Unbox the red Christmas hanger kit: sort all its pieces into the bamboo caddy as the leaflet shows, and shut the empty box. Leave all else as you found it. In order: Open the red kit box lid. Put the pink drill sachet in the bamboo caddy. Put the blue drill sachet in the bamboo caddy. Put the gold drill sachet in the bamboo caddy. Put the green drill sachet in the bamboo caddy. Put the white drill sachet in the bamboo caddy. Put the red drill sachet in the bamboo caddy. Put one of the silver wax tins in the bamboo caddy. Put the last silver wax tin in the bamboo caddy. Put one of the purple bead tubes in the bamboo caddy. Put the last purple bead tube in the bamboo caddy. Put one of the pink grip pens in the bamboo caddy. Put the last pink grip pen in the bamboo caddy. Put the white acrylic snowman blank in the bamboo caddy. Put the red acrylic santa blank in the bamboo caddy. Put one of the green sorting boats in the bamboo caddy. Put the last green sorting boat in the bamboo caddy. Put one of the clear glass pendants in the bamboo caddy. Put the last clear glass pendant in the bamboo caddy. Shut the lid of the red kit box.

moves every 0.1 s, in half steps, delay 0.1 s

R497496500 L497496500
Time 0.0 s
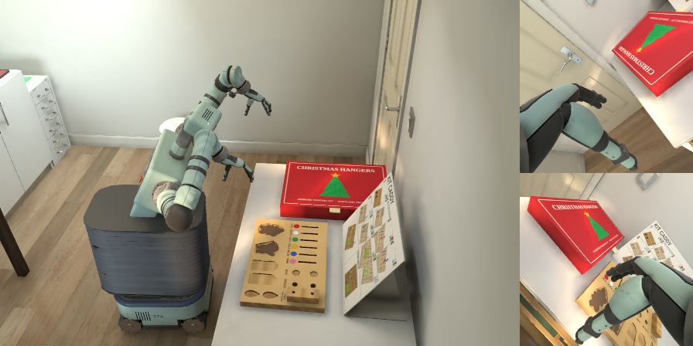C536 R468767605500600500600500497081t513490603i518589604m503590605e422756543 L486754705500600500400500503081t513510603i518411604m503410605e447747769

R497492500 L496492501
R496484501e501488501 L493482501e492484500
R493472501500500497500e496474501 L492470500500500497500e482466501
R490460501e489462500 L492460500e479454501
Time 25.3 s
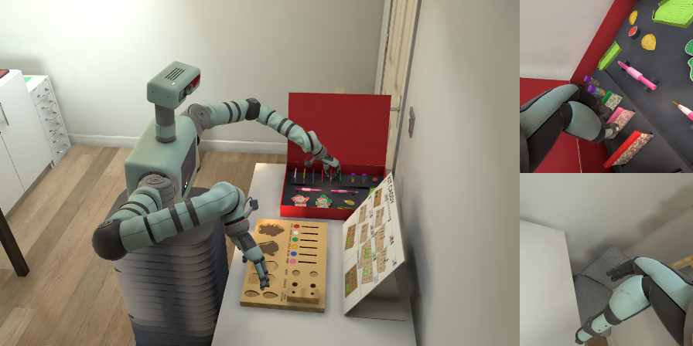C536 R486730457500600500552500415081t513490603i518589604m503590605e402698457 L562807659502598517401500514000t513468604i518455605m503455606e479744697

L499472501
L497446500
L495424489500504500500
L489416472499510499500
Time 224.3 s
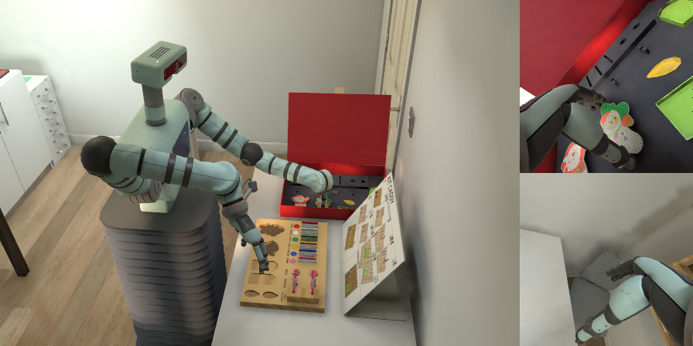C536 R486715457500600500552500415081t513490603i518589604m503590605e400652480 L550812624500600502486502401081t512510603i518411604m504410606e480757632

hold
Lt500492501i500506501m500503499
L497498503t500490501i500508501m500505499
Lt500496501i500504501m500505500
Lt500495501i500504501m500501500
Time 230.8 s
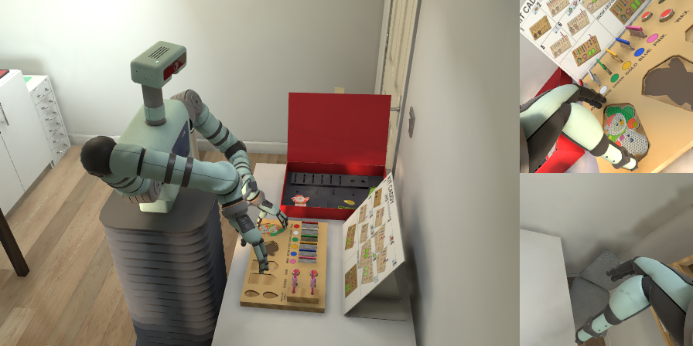C536 R486715457500600500552500415081t513490603i518589604m503590605e400652480 L497806583500600499401500513081t513511603i518411604m504411605e463772661

L500424517e501500496
L502410534e500498503
L508414557e497496520
L514424575e498492535
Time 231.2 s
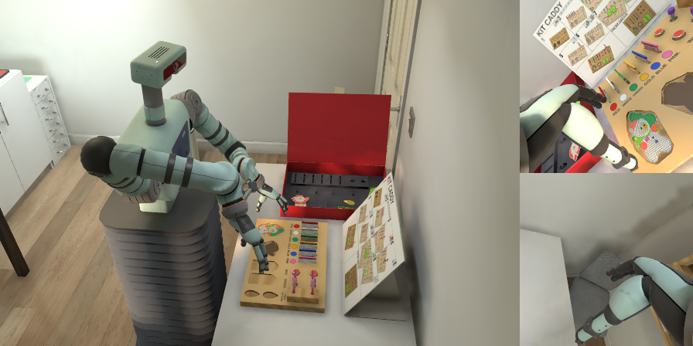C536 R486715457500600501552500415081t513490603i518589604m503590605e400652480 L498788588500600498401500513081t513511603i518411604m504411605e462772660

L530430580e508484540
L544432574e521472539
L551434573
L551436573
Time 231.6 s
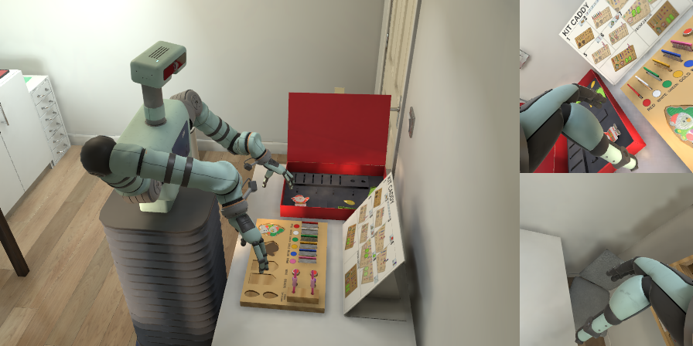C536 R486715457500600500552500415081t513490603i518589604m503590605e400652480 L504775603500600498401500514081t513511603i518411604m504411605e464769669

L544438577
L537438584
L530438588501500499500e502460557
L521440591e493462554
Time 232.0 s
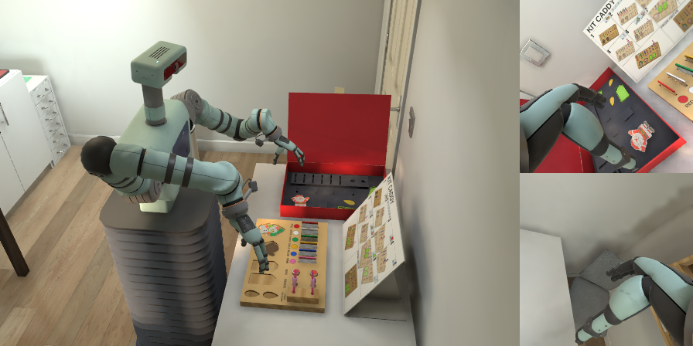C536 R486715457500600500552500415081t513490603i518589604m503590605e400652480 L516759622500600498401500514081t513511603i518411604m504411605e468759680

L511442592e486460558
L503442592e481458558
L494442592e474458556
L487440590503500500500e469456555
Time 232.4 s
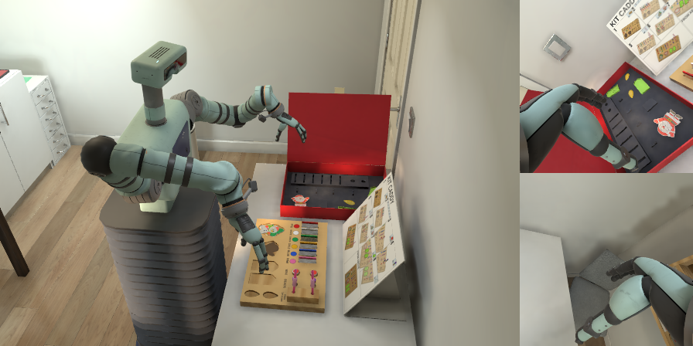C536 R486715458500600500552500415081t513490603i518589604m503590605e400653480 L518747643500600498401500514081t513511603i518411604m504411605e465751694

L477438586e467454555
L470436584e461452552
L466434580e458450549
L463432577e458450543
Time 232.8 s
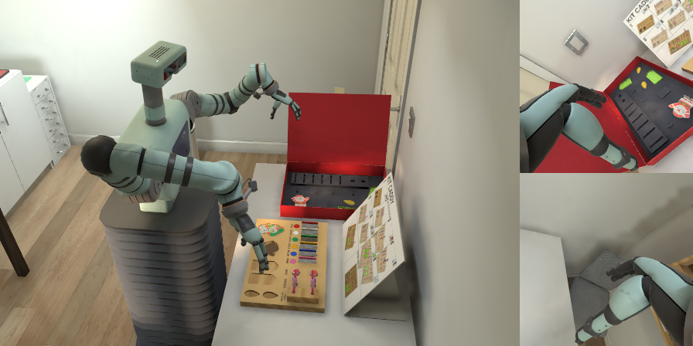C536 R486715458500600500552500415081t513490603i518589604m503590605e400652480 L514735660500600499401500514081t513511603i518411604m504411605e457741706

L470432576e463454536
L480434575501500501500e473456526
L489446563
L495462544
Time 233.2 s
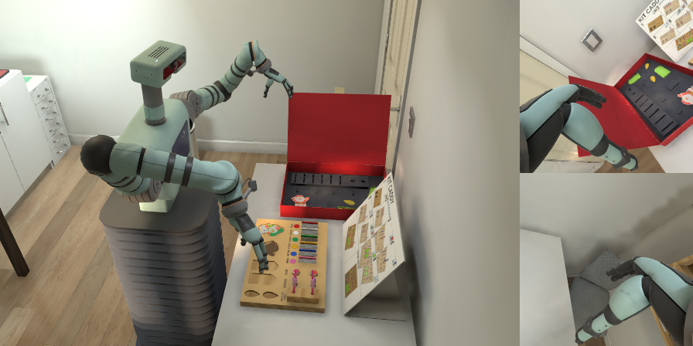C536 R486714458500600500552500415081t513490603i518589604m503590605e400652480 L508719679500600499401500514081t513511603i518411604m504411605e449731714

L497480523
hold
L497496500
hold
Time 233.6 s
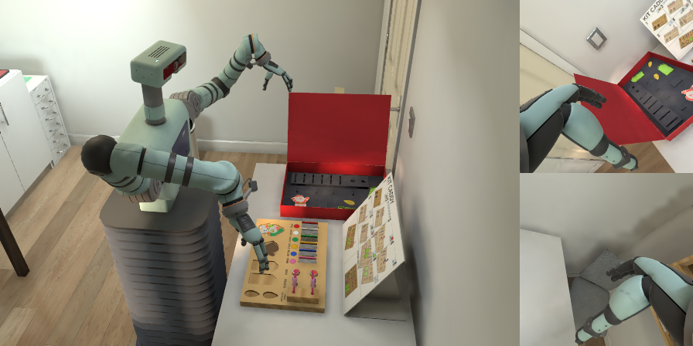C536 R486715458500600500552500415081t513490603i518589604m503590605e401652480 L508715683500600500401500514081t513511603i518411604m504411605e447727715

hold
hold
L499498499
L499498496
hold
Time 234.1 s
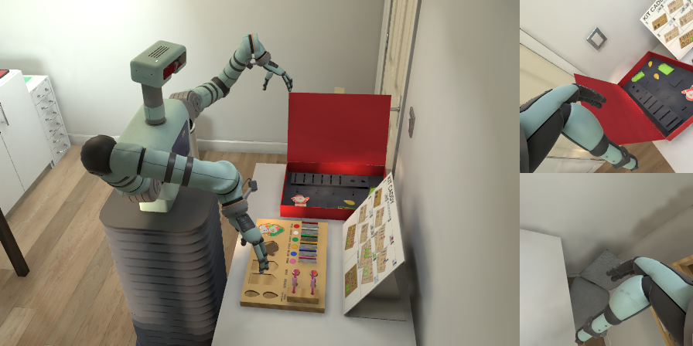C536 R486714458500600500552500415081t513490603i518589604m503590605e400652480 L508715683500600500401500514081t513511603i518411604m504411605e447727715

hold
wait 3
B500506500
B500518500
B501531500
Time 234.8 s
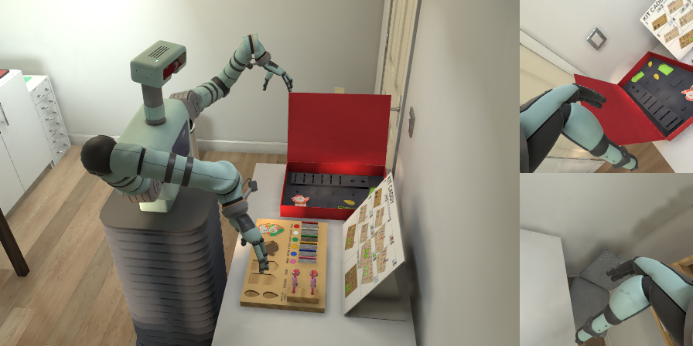C536 R486715458500600501552500415081t513490603i518589604m503590605e401652481 L508715683500600500401500514081t513511603i518411604m504411605e447727716

L500504520 B501543501
B501553501
B501558501
B501558501
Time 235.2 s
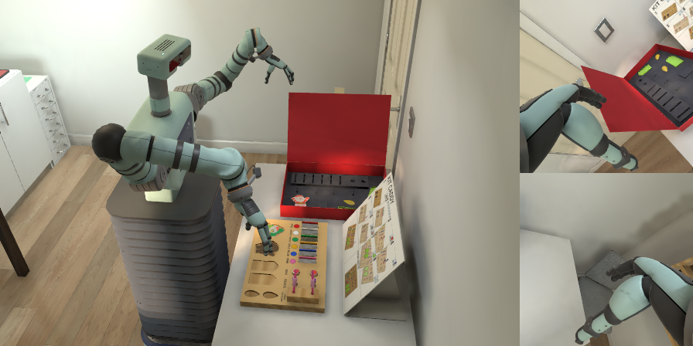C536 R489715476500600501552500415081t513490603i518589604m503590605e404652499 L511715701500600500401500514081t513511603i518411604m504411605e450727734

B500554501
B500547500
B501537500
B501525501
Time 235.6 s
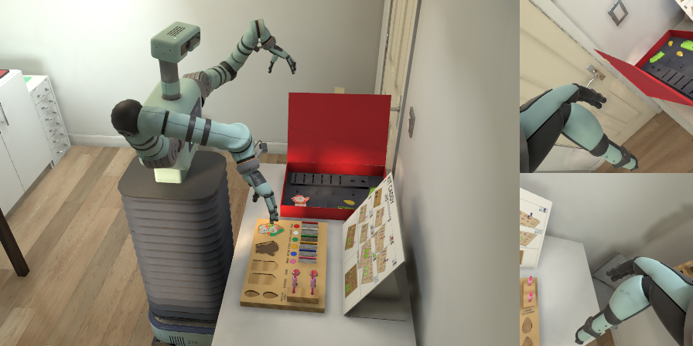C536 R493714502500600500553500415081t513490603i518589604m503590605e407652522 L514716727500600499401500514081t513511603i518411604m504411605e453726758

B500511501
hold
hold
hold
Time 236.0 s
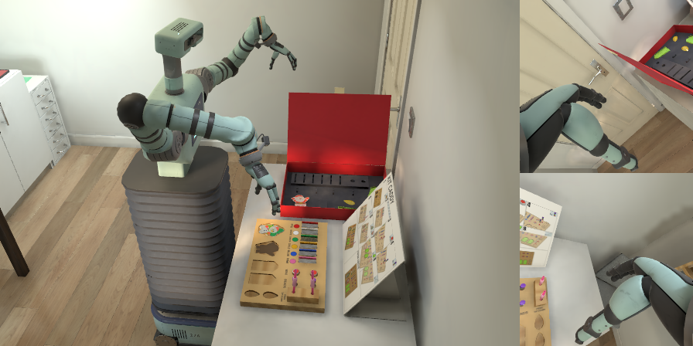C536 R495714509500600500553500415081t513490603i518589604m503590605e409653528 L515716734500600499401500514081t513511603i518411604m504411605e454726765

hold
hold
hold
hold
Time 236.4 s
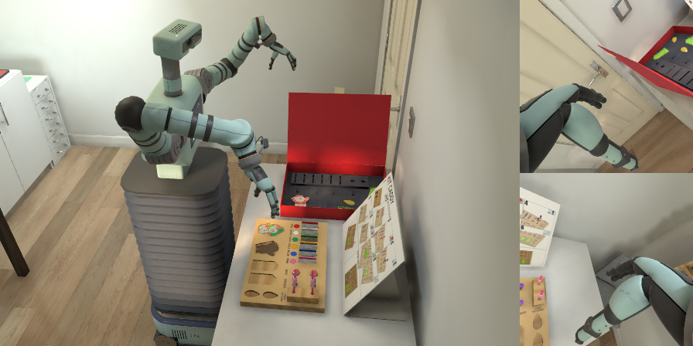C536 R494715507500600500553500415081t513490603i518589604m503590605e409652529 L515715732500600500401500514081t513511603i518411604m504411605e454727765

hold
hold
hold
hold
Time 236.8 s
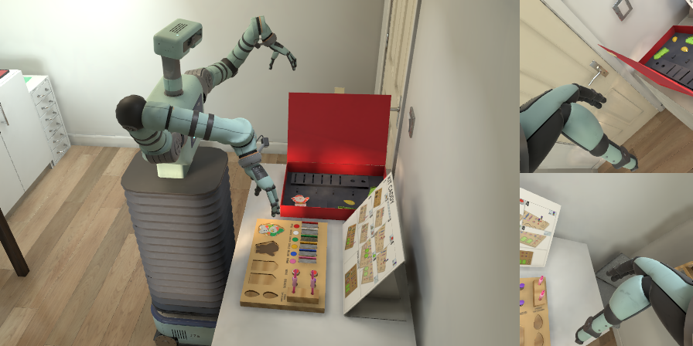C536 R494714507500600500553500415081t513490603i518589604m503590605e409652529 L515715733500600500401500514081t513511603i518411604m504411605e454727765

hold
hold
hold
hold
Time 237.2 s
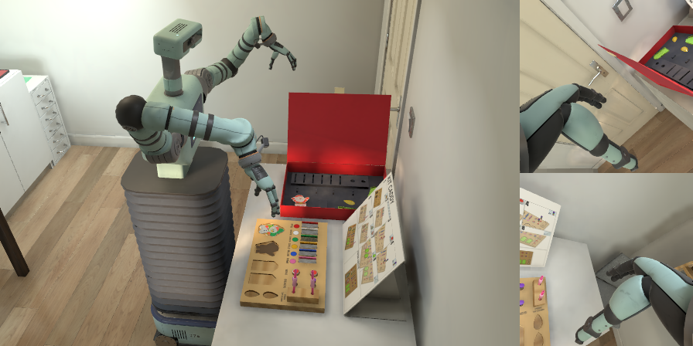C536 R494714507500600500553500415081t513490603i518589604m503590605e409652529 L515715732500600500401500514081t513511603i518411604m504411605e454727765

hold
hold
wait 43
R500502506506502497500
R507514516517504492500e499510487
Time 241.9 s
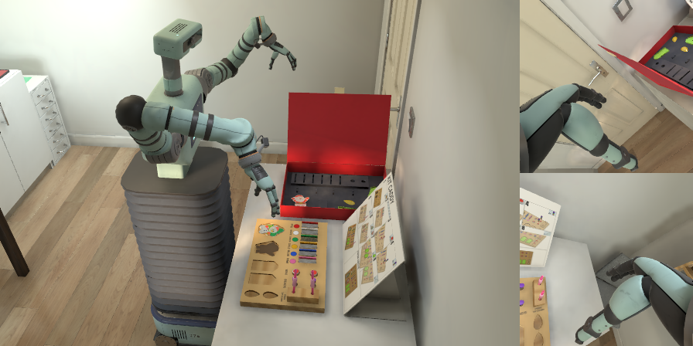C536 R494715507501600501553501415081t513490603i518589604m503590605e409652529 L515715732500600500401500514081t513511603i518411604m504411605e454727765

R514526529531506484500e498518480
R521534541549512475500e496528470
R530534557566518470500e495538460
R538530569581524466500e497550453
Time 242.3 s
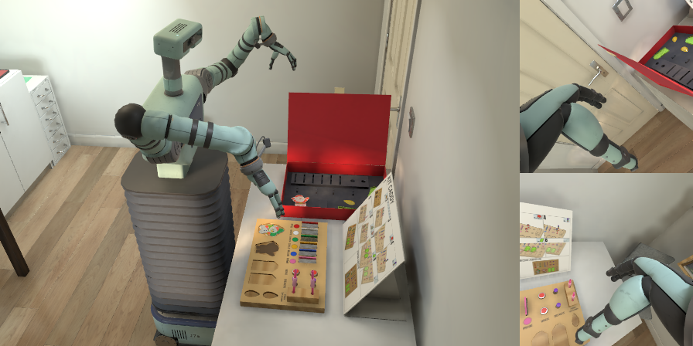C536 R499721516516594529547519414081t513490603i518589604m503590605e408656524 L515715732500600500401500514081t513511603i518411604m504411605e454727765

R545520579595532463500e497562448
R552504580611542462500e498574446
R558488572625552468500e504584446
R558478555638560475500e509594449
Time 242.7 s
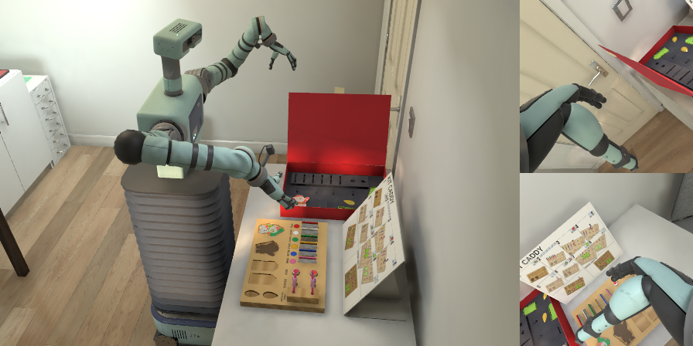C536 R512723535552542575537568436081t513490603i518589604m503590605e408669514 L515715732500600500401500514081t513511603i518411604m504411605e454727765

R559476532647566485500
R556488507654570495500
R551514487660572510500
R543552481661572525500
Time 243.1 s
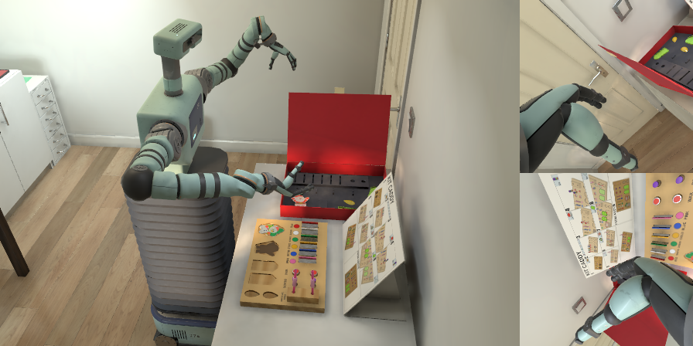C536 R526717538586464536531593520081t513490603i518589604m503590605e410691504 L515715732500600500401500514081t513511603i518411604m504411605e454727765

R531588492656568538500
R517622514649564551500
R499644545639556560500e545614515
R477648580623548567500e546606525
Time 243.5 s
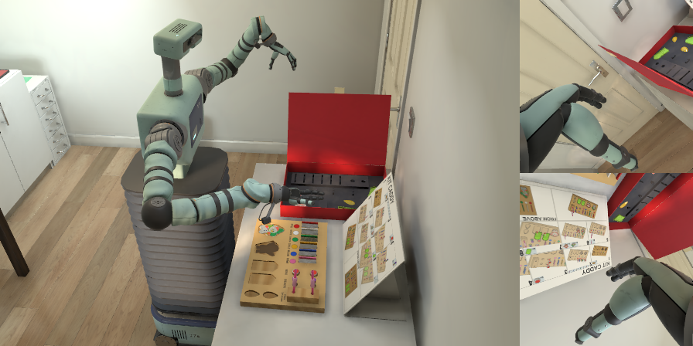C536 R532741536590502457539534585081t513490603i518589604m503590605e419716501 L515715732500600500401500514081t513511603i518411604m504411605e454727765

R459638610608540574500e546592530
R443616628591532576500e546580536
R431594633575524575500e543570539
R424568629560516570500e540558539
